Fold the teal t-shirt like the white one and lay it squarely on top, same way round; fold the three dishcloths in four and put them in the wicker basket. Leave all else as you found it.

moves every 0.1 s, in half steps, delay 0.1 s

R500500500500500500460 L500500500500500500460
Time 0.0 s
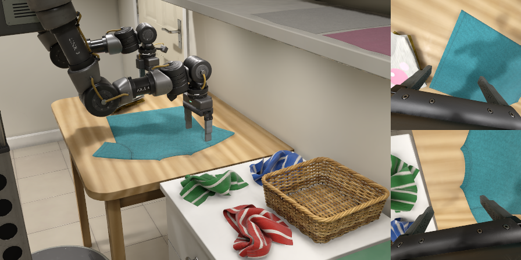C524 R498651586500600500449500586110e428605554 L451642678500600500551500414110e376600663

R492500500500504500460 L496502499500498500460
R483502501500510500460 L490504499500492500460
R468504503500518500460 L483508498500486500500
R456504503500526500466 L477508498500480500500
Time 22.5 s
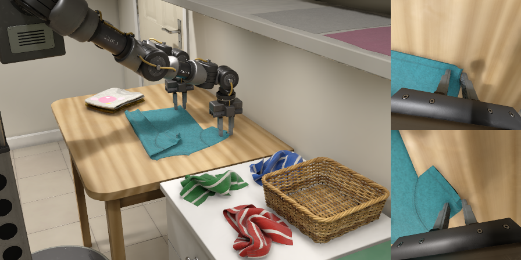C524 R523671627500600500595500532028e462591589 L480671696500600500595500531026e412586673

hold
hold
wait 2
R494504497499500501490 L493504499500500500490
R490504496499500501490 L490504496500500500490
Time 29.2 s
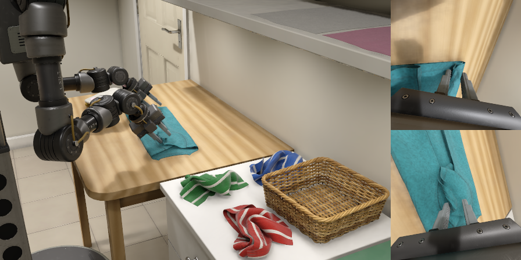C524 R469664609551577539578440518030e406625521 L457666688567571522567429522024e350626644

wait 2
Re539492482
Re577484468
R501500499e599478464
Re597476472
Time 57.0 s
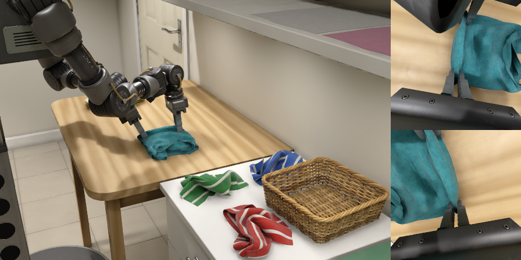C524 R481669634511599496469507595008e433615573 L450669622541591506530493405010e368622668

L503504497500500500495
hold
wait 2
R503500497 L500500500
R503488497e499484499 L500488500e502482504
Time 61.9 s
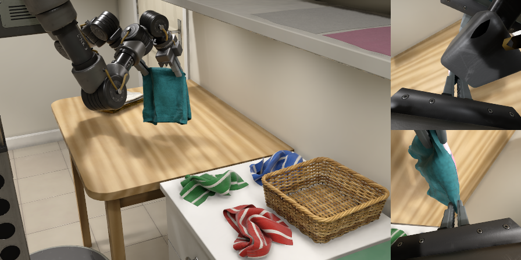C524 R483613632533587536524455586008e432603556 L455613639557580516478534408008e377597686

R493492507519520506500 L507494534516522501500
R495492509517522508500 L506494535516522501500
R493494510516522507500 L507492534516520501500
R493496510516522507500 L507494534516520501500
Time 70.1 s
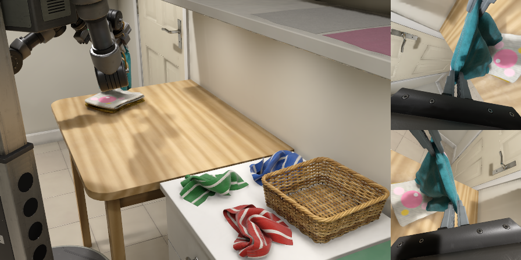C524 R425610714509570571552436557008e429605607 L398610732543576549461565434008e321604660

R532500536 L530500539501502499500
R530498536 L531498537
R530498536e491490527 L531500537
R530500536501502499500e507490525 L530498536503500500500
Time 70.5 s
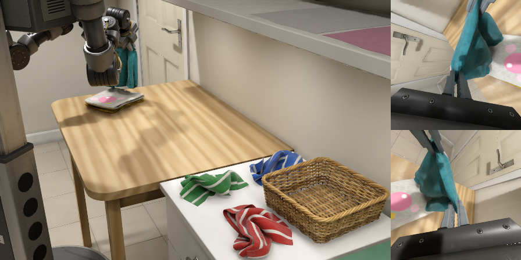C524 R431610721509570571552436556008e421603612 L404610740545575549461565435008e326601666

R529502533e508490524 L527500536
R528500534503502500500e509488525 L527500536501500499500
R527500533e515488522 L525500534501500499500
R527500533 L525500534
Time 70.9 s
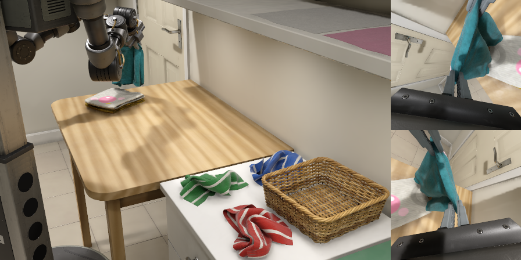C524 R437611729511569571552435555008e422601617 L410611747545575549461566436008e330597672

R527508533501500499500 L525508534501500499500
R525518537 L525518537
R524530536 L524530536
R521534533 L521536533
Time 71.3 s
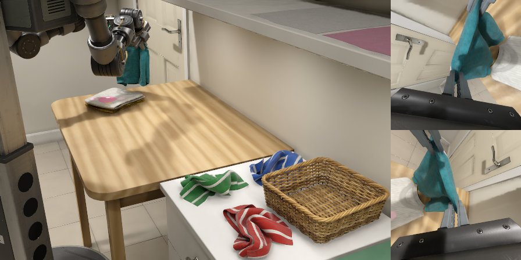C524 R442613736511569572552435555008e424598622 L415613754545574550461567436008e334593677

R516532521 L515532522
R507524507 L506524508
R494514489 L494514489e494512486
R482508472 L481508474
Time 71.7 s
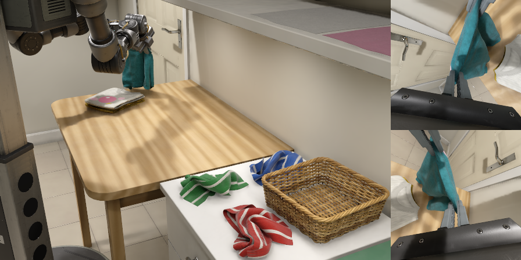C524 R445619739511569572552435555008e424596625 L418619758545574550461567436008e335591680

R473504459 L472504460
R469504452e494524454 L466504452
R466506449 L466506449
R466508452 L467508453
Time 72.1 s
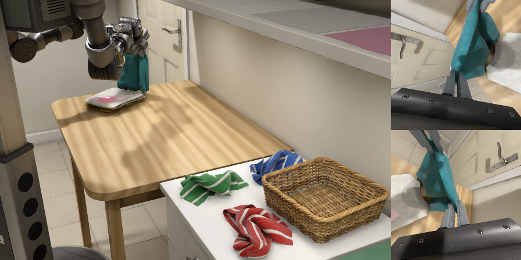C524 R440620731511569572552434555008e422600619 L412620750546574550461567436008e330596675

R470512456 L472512457
R475514460 L472514460
R475518463 L475518463
R475520466 L476522464
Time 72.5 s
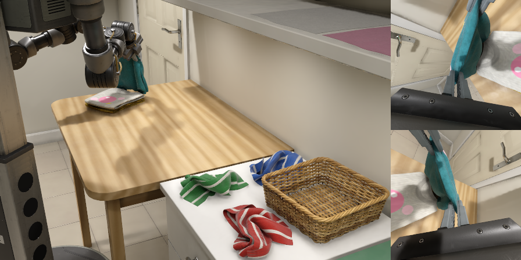C524 R434623723511569572552434555008e421604610 L406623741545574550461567436008e323601668

R479524467e502512463 L478526468
R480526468 L479524472
R483522474 L484522477
R487516482 L488518481
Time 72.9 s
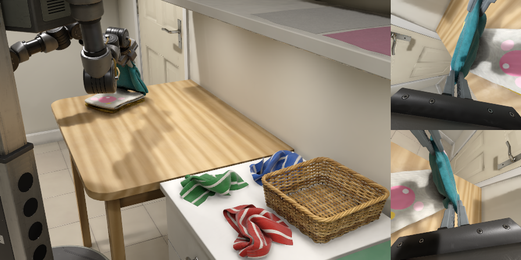C524 R429628716511569572552434555008e420607602 L402628735546574550461567436008e316604664

R493510490 L493510490
hold
hold
L500500500
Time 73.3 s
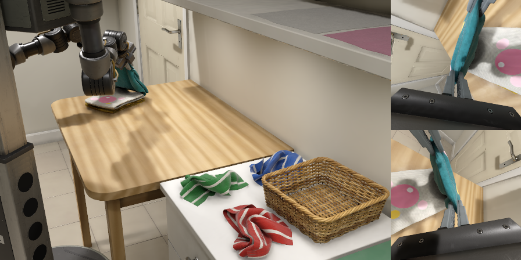C524 R428629715511569572552434555008e419607600 L401629733546574550461567437008e314605662

hold
hold
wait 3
R498502496 L498504496501500499500
R495506490501500499500 L495508490e490504488
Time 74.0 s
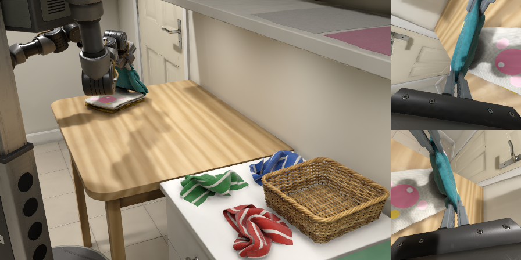C524 R428629715511569572552434555008e419607600 L401629733546574550461567436008e314605662

R491512483503502497500 L490512485504500498500
R489516479504502496500 L488514481506500497500
R486520476504502493500 L487516479507498496500
R486520476504502493500 L485520478505498494500
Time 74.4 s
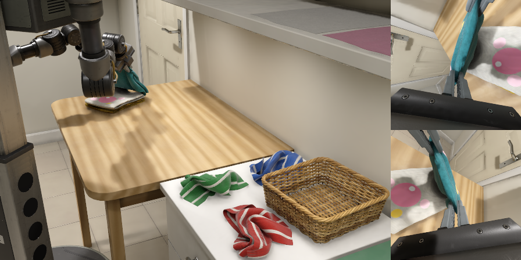C524 R427632712513567573552433553008e419608596 L399632731547572551462569438008e310606660

R486520476505502494500 L485520478507500496500
R486522476505502494500e499506472 L486522476506500497500
R486520476505502494500 L486520476506500497500
R486522476503502494500 L488522478505498494500
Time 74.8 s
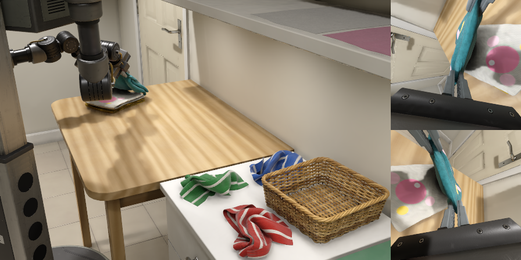C524 R424636708517564575549429550008e419609591 L396636726548569554464572441008e303607657

R486522476504502496500 L487522479507498496500
R485522478505502494500 L485522478507500496500
R485522478505502494500 L485522478507500496500
R487520479505502494500 L487522479507500496500
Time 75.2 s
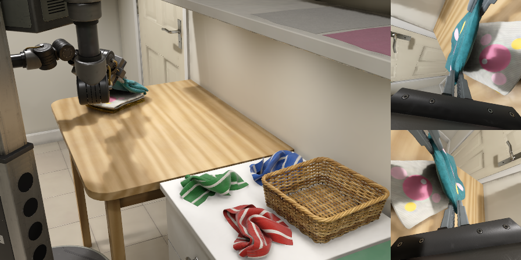C524 R421640703520561576547426547008e417610586 L394640722550565557466575444008e298608653

R485522478507502496500 L487522479507498496500
R487522479507502496500 L487522479507498496500
R488524478507500496500 L487524479507500496500
R487524479507500496500 L487524479507500496500
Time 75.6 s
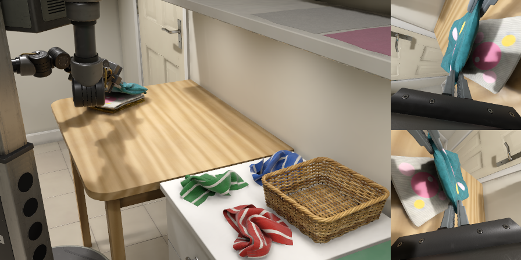C524 R418645699523557579545422543008e414610581 L391645717552561560469579447008e294608649

R487524479507500496500 L485524481507498496500
R485524481507502496500 L487524479507498496500
R488522481506502497500e498498485 L487522482505500494500
R487520482506502497500 L488522483505500494500
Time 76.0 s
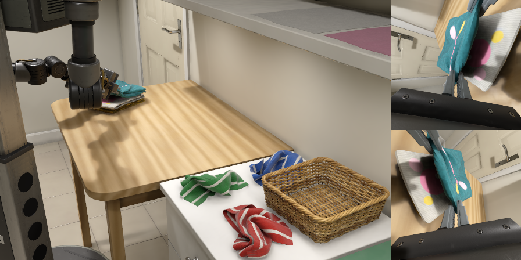C524 R416649695525553581543419540008e413610577 L388649713553556563472582451008e291609644

R491518486506500497500 L490516488
R493514490 L493514490504500498500
R497508494501500499500
R500502497
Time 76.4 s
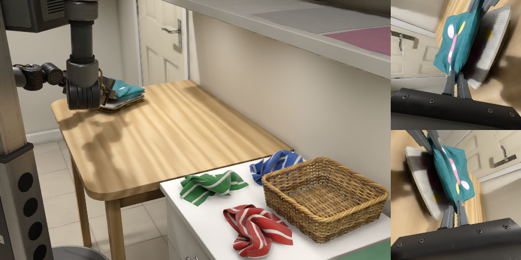C524 R413653692527550583541417537008e412610575 L386653711555553565474584453008e289608642

L500500500
hold
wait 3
R499500499 L499500499
R498502496 L498500496
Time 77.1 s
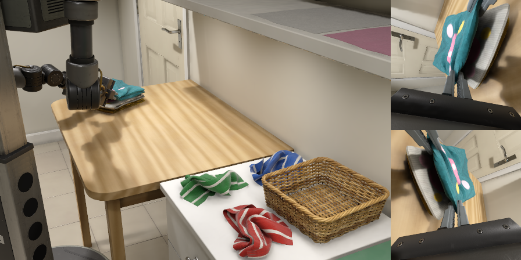C524 R413653692527550583541417537008e412610575 L386653710555553565474585454008e289608641

R496502493 L496502493
R495502490 L494502492
R494502489 L494504492
R495504490 L495504490
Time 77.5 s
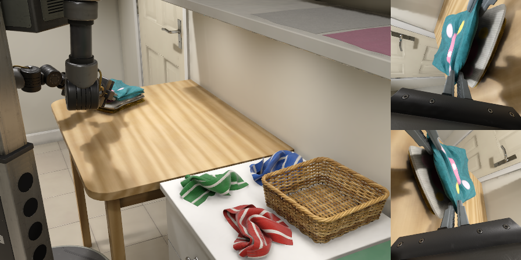C524 R413654690527550583541417537008e411610574 L385654709555553565474585454008e288608641

R497502492 L495504490
R497502494 L496502493
hold
hold
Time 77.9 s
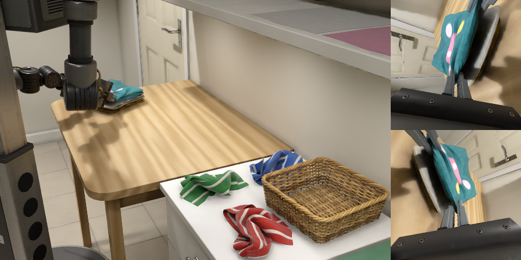C524 R412654689527550583541417537008e411609572 L385655707555553565474585454008e287608639

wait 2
R501498499500500500522 L500500500500500500523
hold
R500500500
hold
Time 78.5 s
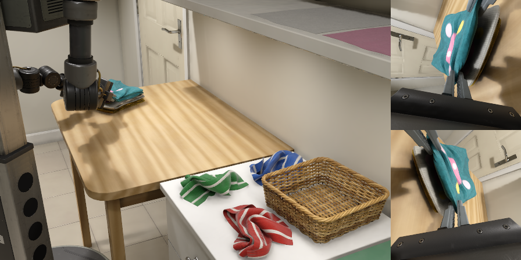C524 R412654689527550583541417537009e411609572 L385655707555553565473584453013e287608639

hold
hold
hold
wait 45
R496500493 L496500493
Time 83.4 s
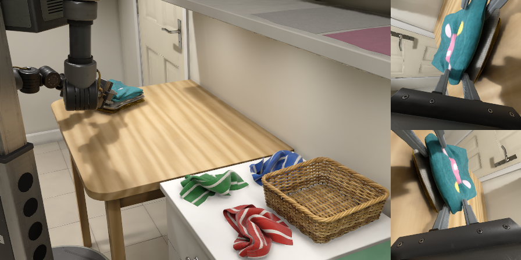C524 R412654689527550583541417537030e411609572 L385655708555553565474585454031e287608639

R490500485 L490500485
R482498475499500501500 L485500475499500501500
R478498471497500503500 L482498470496500502500
R478498468 L480498468
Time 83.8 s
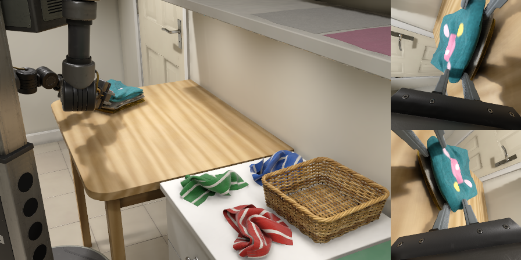C524 R409654686527550582542417537030e410609570 L382655704555554564473584453031e286608638

R481496471496500502500 L479496472497500503500
R488494472493498504500 L481494477493500504500
R492488473488498508500e505500480 L482488481490500507500
R496482475486498509500 L484480482486500509500
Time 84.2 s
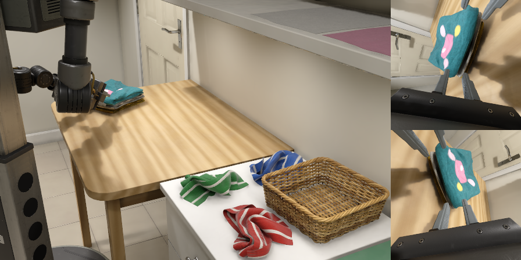C524 R406653680525554580544420541030e407608565 L378653699554557562471581450031e281607634

R496474477486498509500 L485472484485500510500e491498492
R498468479488498508500 L488466486486502509500
R501466482488498508500 L491466489489502509500
R502470486489498506500 L493470493490500507500
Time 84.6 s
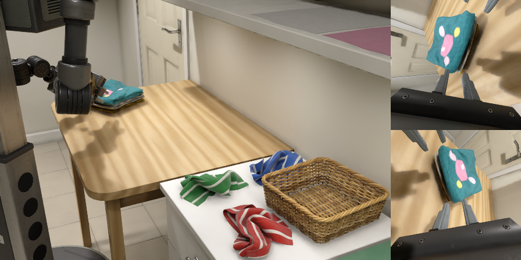C524 R405648675520563575547426548030e408608562 L376648696550566556466574443031e279607633

R503476491493498504500 L494476497493500504500
R504488496
R501494499499500501500 L500496500499500501500
hold
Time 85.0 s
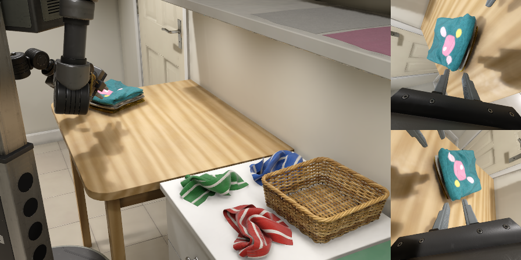C524 R406644673517566573549430552030e407608561 L375644695548570553463571440031e279607634

hold
hold
B500500497
B500500489
B500500476
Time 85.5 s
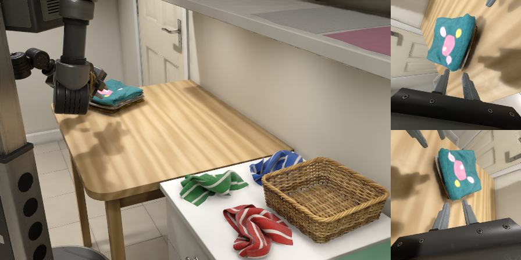C524 R406644673518567572549430552030e407608561 L375644695548570553463571440031e280607634

R503500500 B500500464
B500500453
L503498500 B500500443
R501500499 B500500435
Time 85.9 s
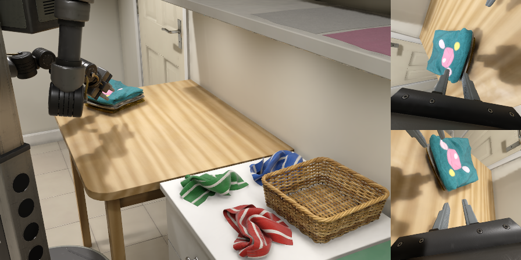C524 R414644668525567570554430547030e404608556 L385644692553570548457571444031e285607641

L501500499 B500500430
B500500426
L501500499 B500500423
B500500424
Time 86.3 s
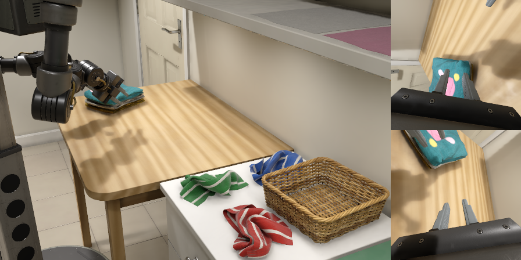C524 R430644653539567564563430535030e396608546 L407644683562570536446571454031e297607654

B500500428
B500500431
B500500438
B500500445
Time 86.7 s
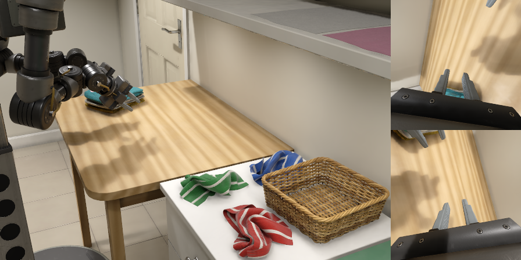C524 R442644635552567553569430520030e385608538 L427644669568570521437571467031e314607665

L499500501 B500500455
B500500467
R499500501 B500500480
L497500500 B500500491
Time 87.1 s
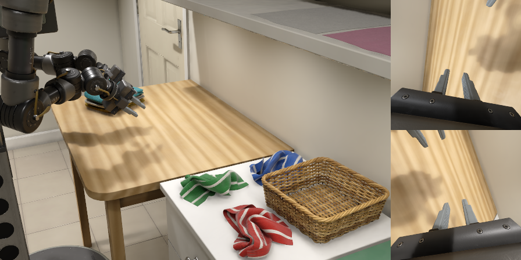C524 R448644622559567546571430510030e378608534 L437644658570570511433571476031e325607670

L496500502
R499500501
hold
hold
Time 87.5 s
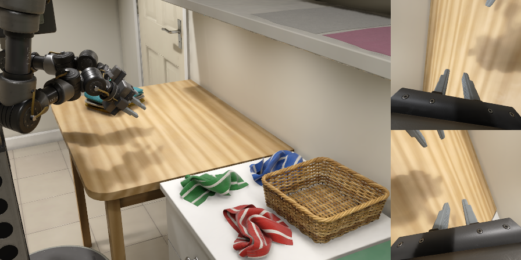C524 R448644621560567545571430509030e377608534 L438644657571570510433571477031e326607671

hold
R508498486496496502510
R517494470492492500500
R529490451487486502500
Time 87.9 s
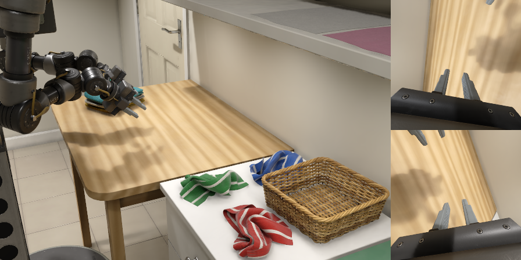C524 R449644619559568544571431511030e377608533 L438644657571570510433571477031e326607671

R537490436483482503500
R544490426479480505500
R545492422479478505500e575494419
R541492429480480504500e575488417
